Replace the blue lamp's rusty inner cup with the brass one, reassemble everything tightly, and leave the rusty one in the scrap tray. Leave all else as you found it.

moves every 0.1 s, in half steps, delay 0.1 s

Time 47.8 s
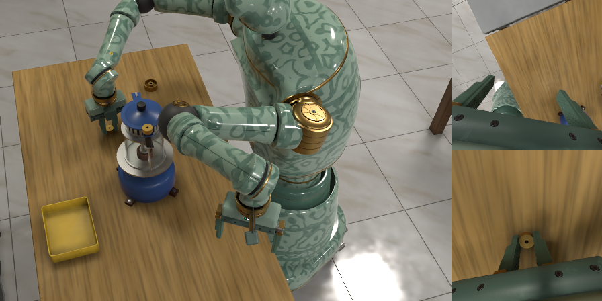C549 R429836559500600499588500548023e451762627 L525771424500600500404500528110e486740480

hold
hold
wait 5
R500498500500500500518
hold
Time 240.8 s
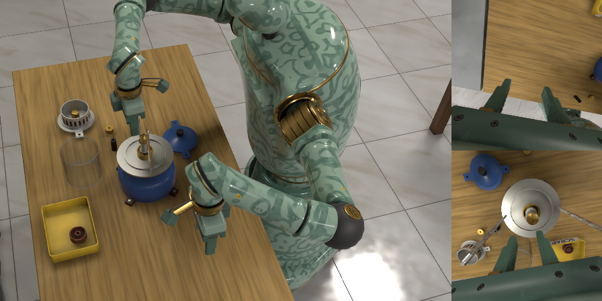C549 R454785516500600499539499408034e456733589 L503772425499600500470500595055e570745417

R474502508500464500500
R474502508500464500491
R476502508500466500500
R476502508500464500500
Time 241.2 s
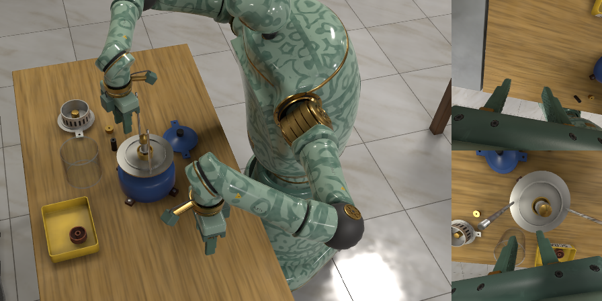C549 R448786517501600500564499423026e456732590 L503772425499600500470500595055e570745417

R474504508500464502500
R474504508500464502500
R476506510500464500500
R476508510500464500500
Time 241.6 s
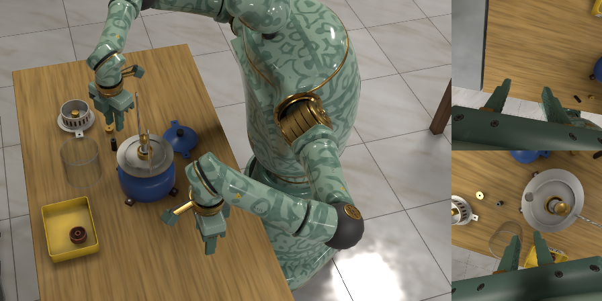C549 R442787519500600500582500443025e455732590 L503772425499600500470500595055e570745417

R476508508500464500500
R476510508500464500500
R478512508498464500500
R480512509498464500500
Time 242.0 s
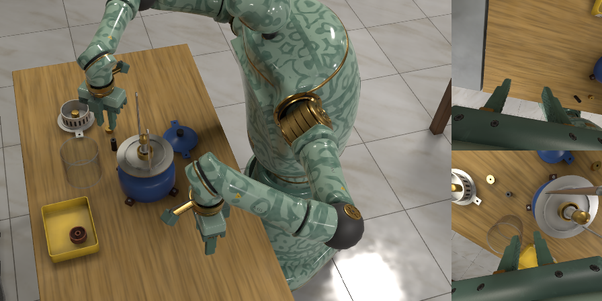C549 R437789521501600500595500469025e455733591 L503772425499600500470500595055e570745417

R480514509500464500500
R480516509500464500500
R482516509500464500500
R482518509500464502500
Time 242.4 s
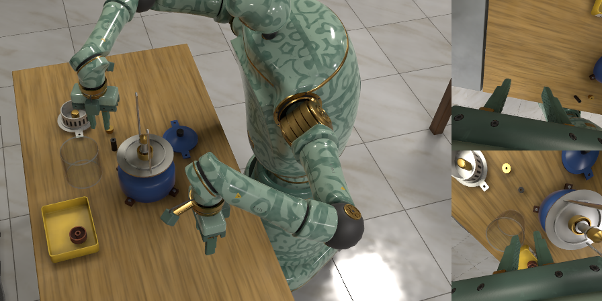C549 R432792522501600500600499497025e454735591 L503772425499600500470500595055e570745417

R486520508500464502500
R488522508500464500500
R490522508500464500500
R493524507500464500500
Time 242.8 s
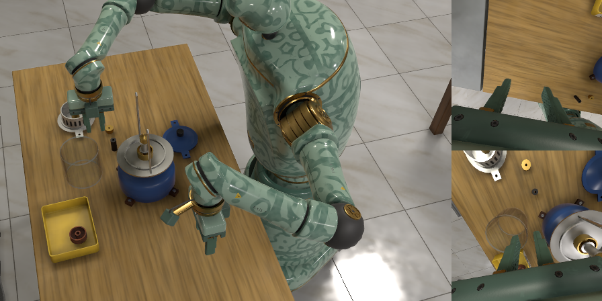C549 R428797524501600500597499525025e454737592 L503772425499600500470500595055e570745417

R493524507500464500500
R493524507500464500500
R495524503500466500500
R498522502500468500500
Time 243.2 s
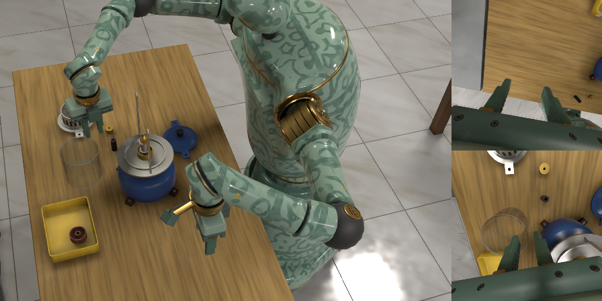C549 R426803526501600500586499551025e453740592 L503772425499600500470500595055e570745417

R500512502500482500500
hold
hold
R500500500500500500500
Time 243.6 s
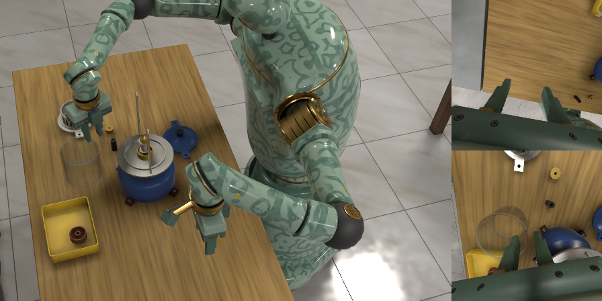C549 R426806526501600501578499563025e453742592 L503772425499600500470500595055e570745417

hold
hold
R504514501
R504532501
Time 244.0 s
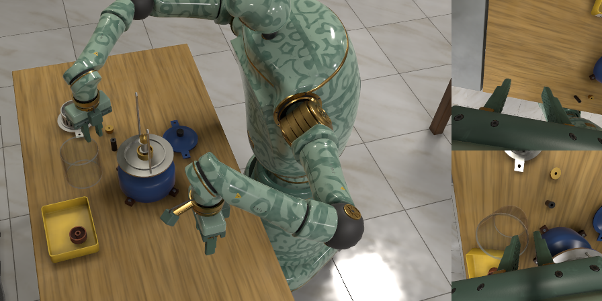C549 R426806526501600501578499563025e453742592 L503772425499600500470500595055e570745417

R502540500
R500540500498500502500
R500534500
R502524502
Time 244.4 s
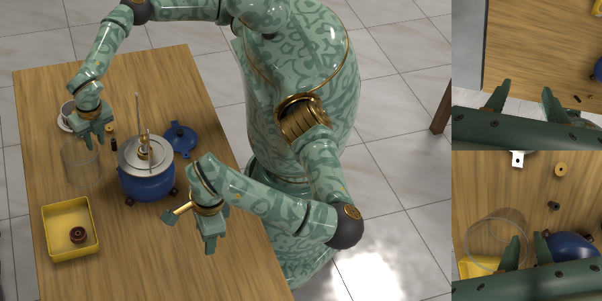C549 R426815526500600500578500563025e452746592 L503772425499600500470500595055e570745417

R502512502
hold
hold
R502498500500500500475
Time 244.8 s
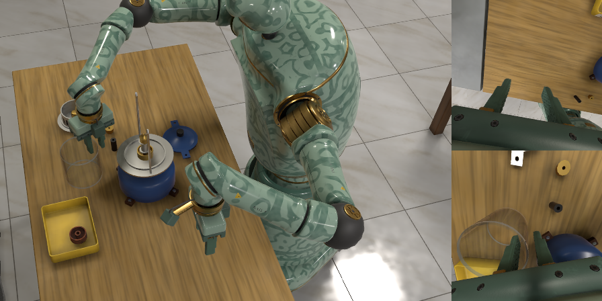C549 R426818526500600500578500563025e451749593 L503772425499600500470500595055e570745417

hold
hold
R500498500
hold
hold
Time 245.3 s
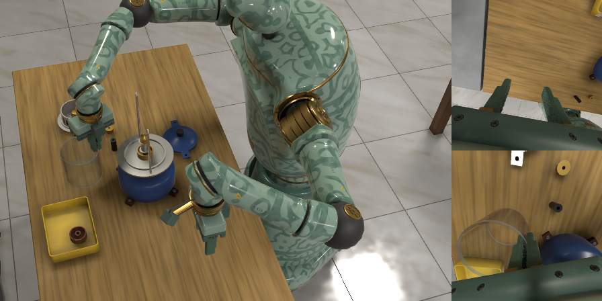C549 R426818526500600500578500563003e451749593 L503772425499600500470500595055e570745417

hold
R504472501
R506442501
R512416500
R517404497
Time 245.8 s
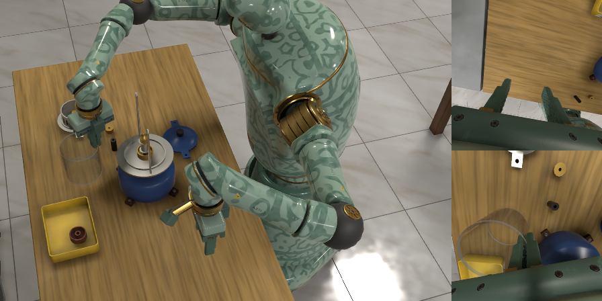C549 R427812526500600500578500563003e452745593 L503772425499600500470500595055e570745417

R520398491
R523400486
R530402481
R536404480
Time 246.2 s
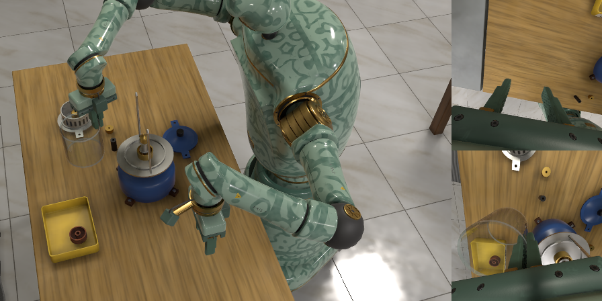C549 R431791524500600500578500563003e455732593 L503772425499600500470500595055e570745417

R546410480
R556418482
R572430487
R583446493
